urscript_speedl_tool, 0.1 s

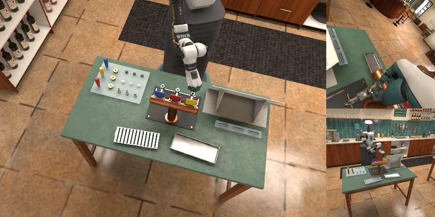R 251 1282 779, 1 100 -4, 36 -4 -93, 0, tips 15 37 124, 16 55 125, 7 45 63, -10 43 56, -22 42 51. Base. Camera 1552, 5 89 45, 100 -6 0

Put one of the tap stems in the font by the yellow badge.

speedl(in_tool([0.000, -0.001, 0.022, 0.00, 0.00, 0.00]), a=5)
rq_move(254)
set_thumb([0.000, 0.000, 0.000])
set_index([0.000, 0.000, 0.000])
set_middle([0.000, 0.000, 0.000])
set_ring([0.000, 0.000, 0.000])
set_little([0.000, 0.000, 0.000])
set_base([0.000, 0.000, 0.00])
